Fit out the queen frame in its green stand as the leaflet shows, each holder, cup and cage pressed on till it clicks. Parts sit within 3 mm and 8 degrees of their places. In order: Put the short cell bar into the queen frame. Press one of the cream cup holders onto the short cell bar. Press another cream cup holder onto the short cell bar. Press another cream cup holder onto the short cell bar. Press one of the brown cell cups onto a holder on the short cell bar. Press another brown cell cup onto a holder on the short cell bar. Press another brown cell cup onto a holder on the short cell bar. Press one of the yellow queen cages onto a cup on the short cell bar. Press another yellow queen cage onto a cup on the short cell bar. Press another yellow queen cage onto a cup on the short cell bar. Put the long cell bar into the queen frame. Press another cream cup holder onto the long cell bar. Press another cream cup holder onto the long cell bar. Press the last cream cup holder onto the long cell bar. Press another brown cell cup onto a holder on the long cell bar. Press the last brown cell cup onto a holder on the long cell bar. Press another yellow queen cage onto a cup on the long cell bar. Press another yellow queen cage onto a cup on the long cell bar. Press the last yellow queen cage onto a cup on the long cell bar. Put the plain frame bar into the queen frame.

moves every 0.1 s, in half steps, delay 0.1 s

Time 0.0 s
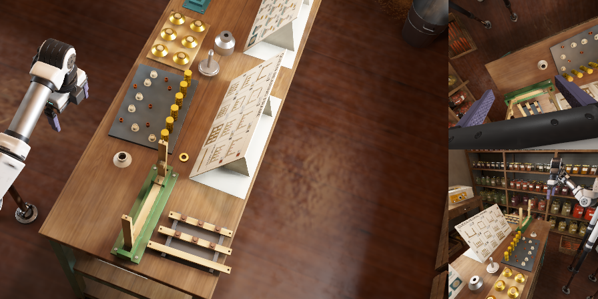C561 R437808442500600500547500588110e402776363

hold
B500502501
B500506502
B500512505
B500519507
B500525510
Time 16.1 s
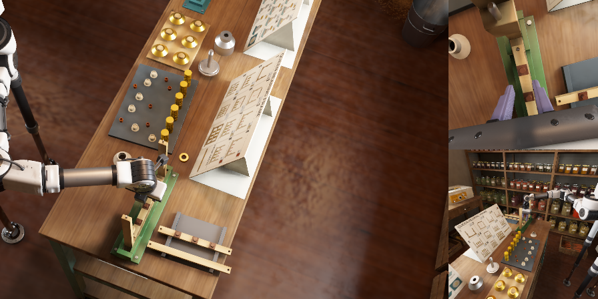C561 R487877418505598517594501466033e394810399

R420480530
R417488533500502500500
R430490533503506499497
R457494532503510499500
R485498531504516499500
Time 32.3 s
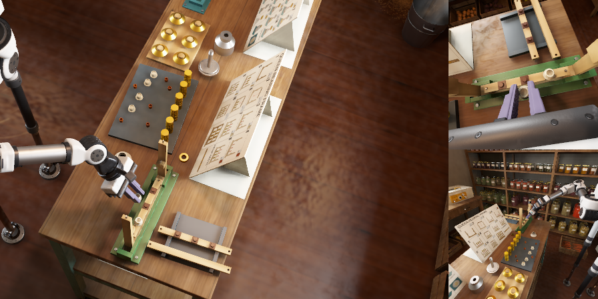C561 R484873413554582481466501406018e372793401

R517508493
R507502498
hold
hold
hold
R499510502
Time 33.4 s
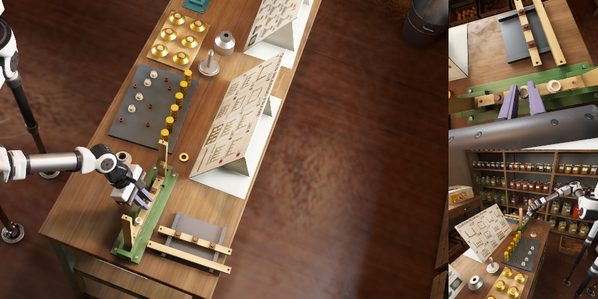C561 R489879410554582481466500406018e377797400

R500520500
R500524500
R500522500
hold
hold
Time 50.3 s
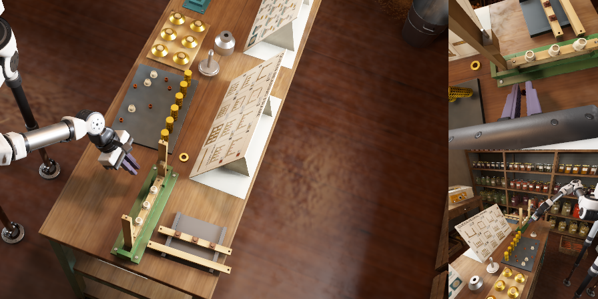C561 R477874430553582481466500406011e373792401

R483484393e423504508
R485486406e441514505
R488490428
R493492445
R500494456
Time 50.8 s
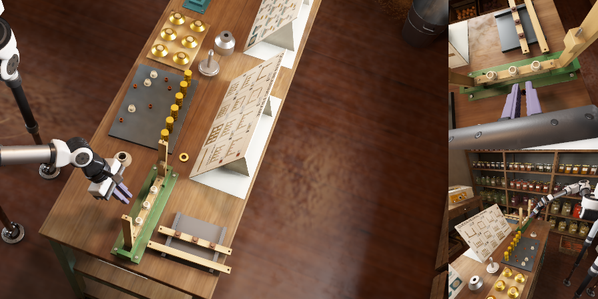C561 R474871409554582481466500406011e360792403

R508498458
R529504459
R548510464
R546514476
R532512486
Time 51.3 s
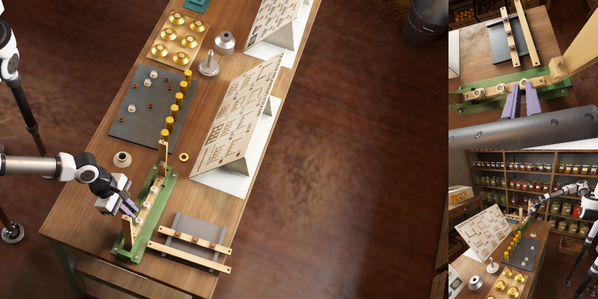C561 R482872398553582481466500406011e366794401

R515506492
R505502497
hold
hold
R502508501
R502518501e505506497
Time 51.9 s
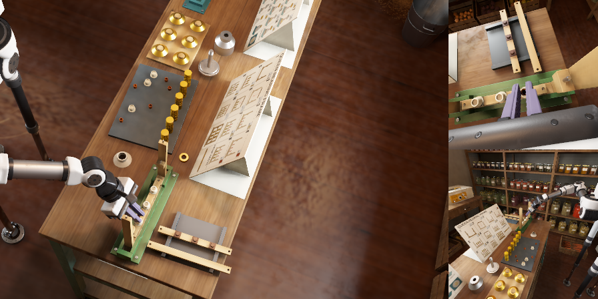C561 R484873397554582481466500406011e368796401

R502520501501500498500e505510497
R500516500
R500514500
R500514500
R500516500
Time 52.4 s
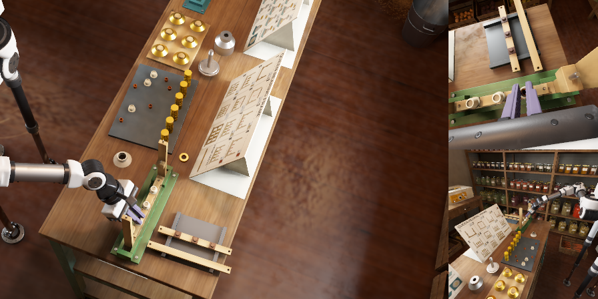C561 R485877398555582481466501406011e369798400

R498522499
hold
R500522500
hold
hold
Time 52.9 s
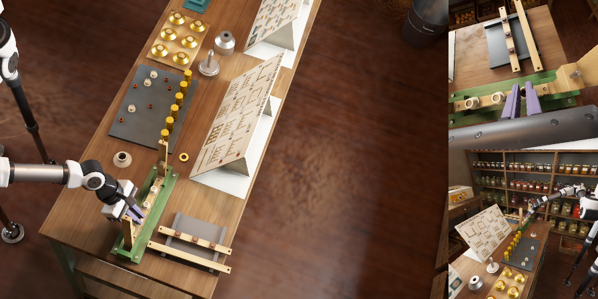C561 R485877398555581480466501406011e368799400

R500512500
R500502500503500505514
hold
R500500500
R500500500500500500500
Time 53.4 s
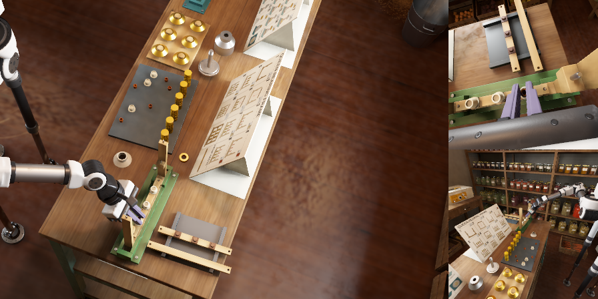C561 R485878398554582481466501406018e369798400

R496496501
R481484506
R463470515
R454464529
R457466540
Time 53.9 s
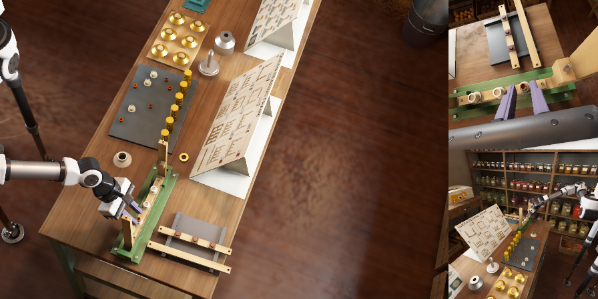C561 R479873400554582481466501406025e362794402

R475482542e482478511
R494496542e501488503
R505504554
R510506575
R514510602
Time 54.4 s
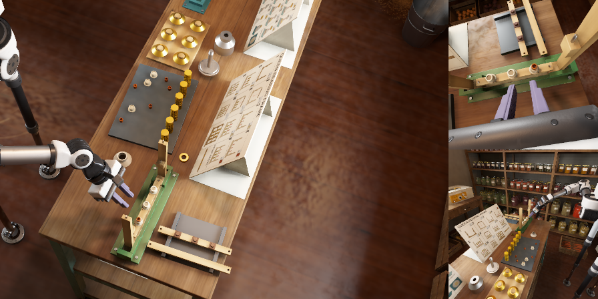C561 R475870411554582481466501406025e361791403

R516512620e568516487
R518512628
R516512632
R518510633e620524496
R518512633e635522508
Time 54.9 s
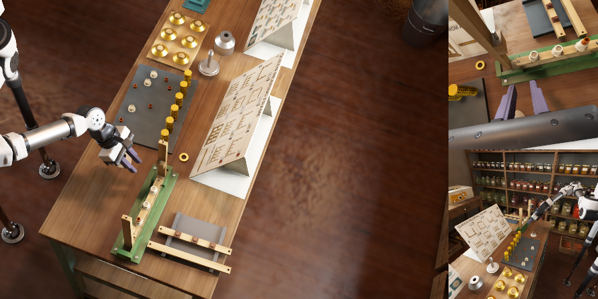C561 R479873442554582481466501406025e380797400

R517512630e644524524
R516512632e648528536
R517510630e651528553
R516510626e643528565
R513510610
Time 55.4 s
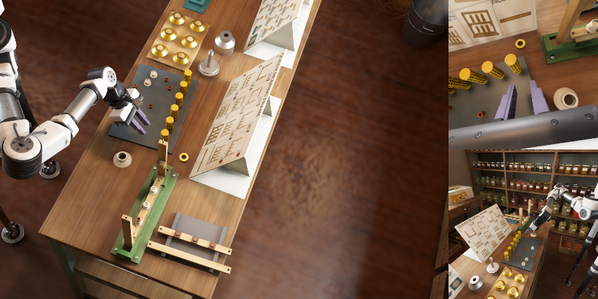C561 R483876477554582481466500406025e418804407

R512508591
R508504564
R505506546
R505518542
R505532542
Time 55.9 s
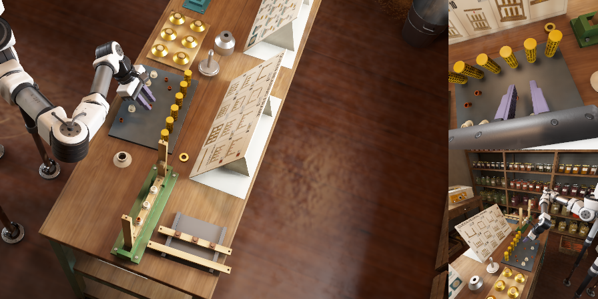C561 R485878499553582481466500406025e443810424

R505536529
R502532513
R501520503
R500510500
R500502500
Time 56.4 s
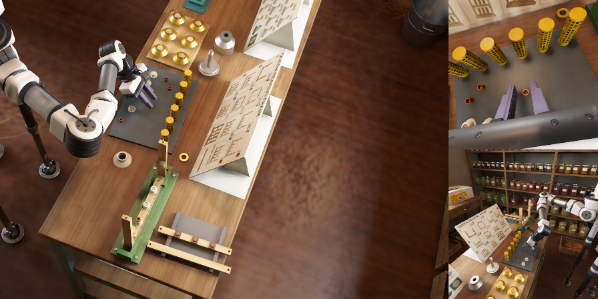C561 R486885504553582481466500406025e447815428

hold
hold
hold
R500514500
R500526500
R498526499
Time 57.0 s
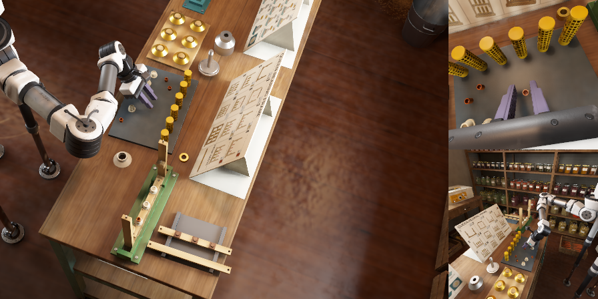C561 R486887504553582481466500406025e447817429

R498518499
R500510500
hold
hold
R500500500500500500475
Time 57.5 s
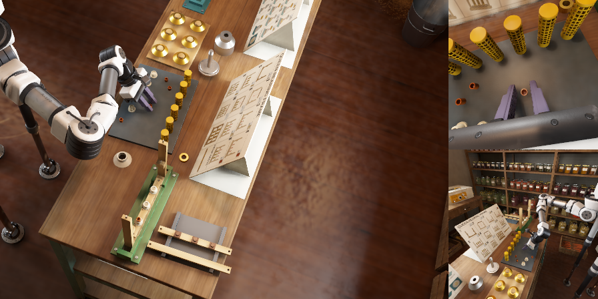C561 R486891504553582481466500406025e447818429

hold
hold
hold
hold
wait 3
R499476497
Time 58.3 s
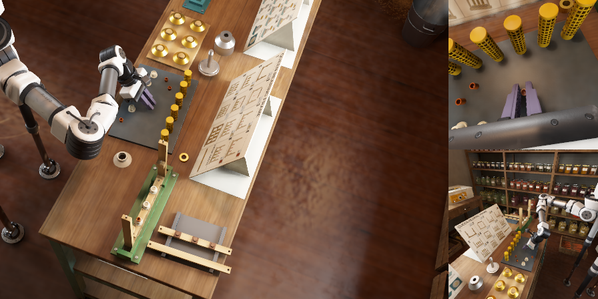C561 R486891504553582481466500406011e447818429

R498454493e491468490
R498454482e482460479
R498468470
R496480456
R494488443
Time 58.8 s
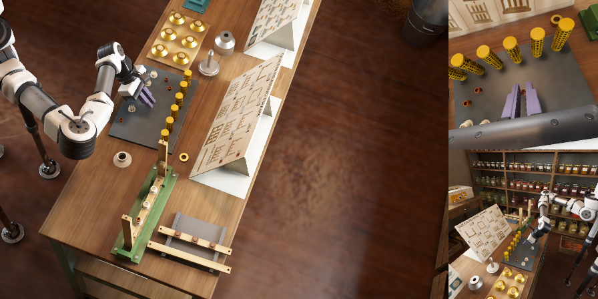C561 R485881498553582481466500406011e441810423

R493488415
R490486391
R488484373
R485482368e354460438
R486482366e354458457
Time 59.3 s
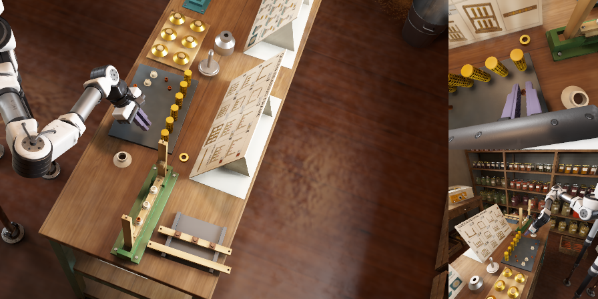C561 R483877470554582481466501406011e411803405

R485482368e358462471
R487480369e368466485
R487480369e377470494
R487482375e397470505
R488484386e418474510
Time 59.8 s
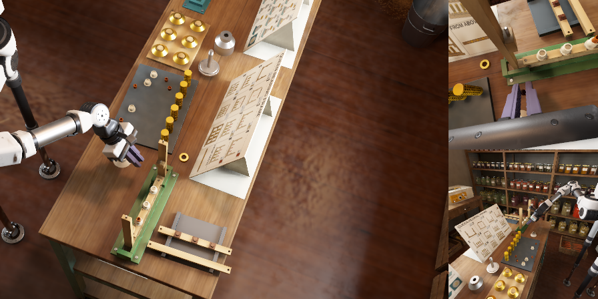C561 R480873435554582481466501406011e377793401

R490488410e444480510
R493490432e463484509
R498494449
R507498456
R529504457
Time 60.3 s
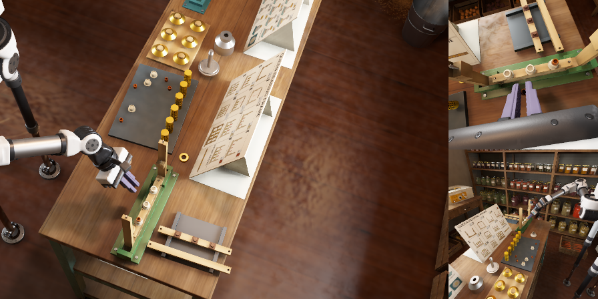C561 R479870419554582481466501406011e368790402

R548510457
R548512470
R536512482
R519508494
hold
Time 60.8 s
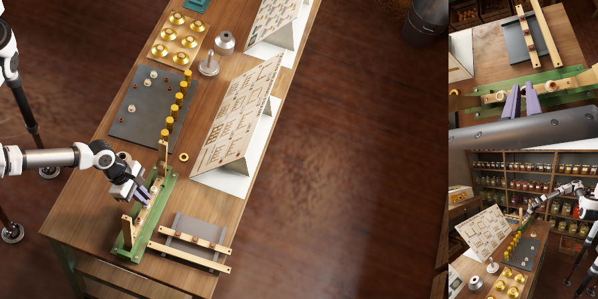C561 R489873410554582481466501406011e375793401

hold
R500500500
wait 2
R498508499
R498514499e503504499
R500516500e501502498
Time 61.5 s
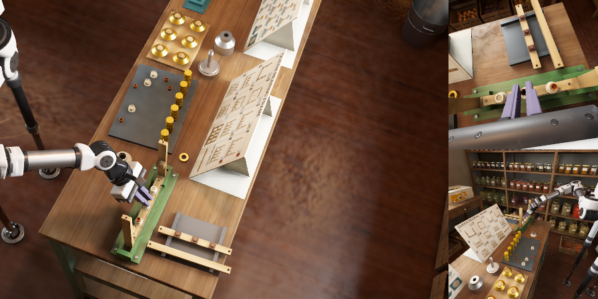C561 R489875410554582481466501406011e376794400

R500514500
R500516500
R500516500
R500516500
R498522499
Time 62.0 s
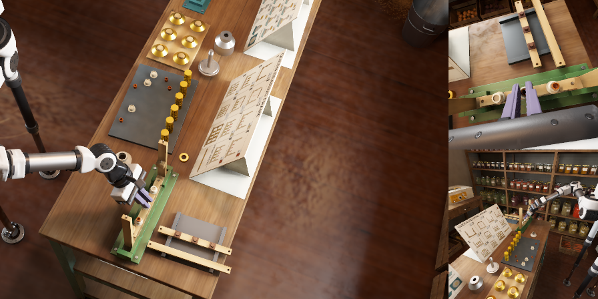C561 R489877410555582481466501406011e376796400

hold
hold
R500510500
R500502500501500503514
R500500500501500503500
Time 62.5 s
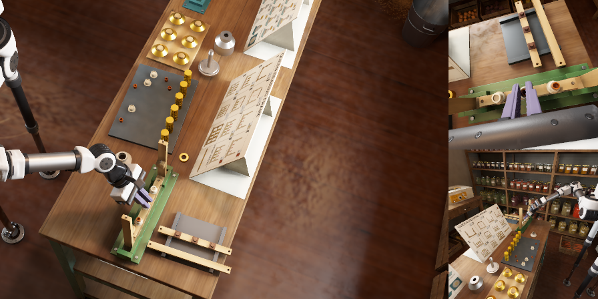C561 R489877410555582481466501406011e376797400

hold
hold
hold
hold
R496496501
R481486506
